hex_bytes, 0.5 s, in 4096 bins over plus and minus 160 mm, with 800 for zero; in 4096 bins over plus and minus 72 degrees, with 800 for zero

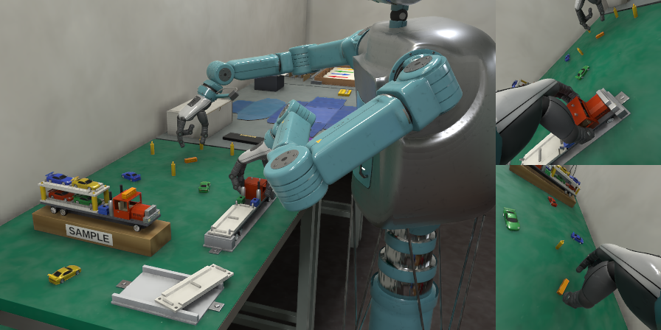R -163 524 1563, 1 100 -1, -88 0 -48, 31, tips 15 15 124, 15 79 125, 6 44 74. L 20 541 1246, 1 100 0, 93 -1 -36, 50, tips 14 -13 124, 24 -78 125, 6 -78 124. Base. Camera 589, 0 36 93, 100 -1 0

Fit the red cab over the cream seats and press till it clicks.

7BC81A8BF809800806ABE80080080080080080080080080080080966980C80380185D8147D78018028067FF80180580B800800800
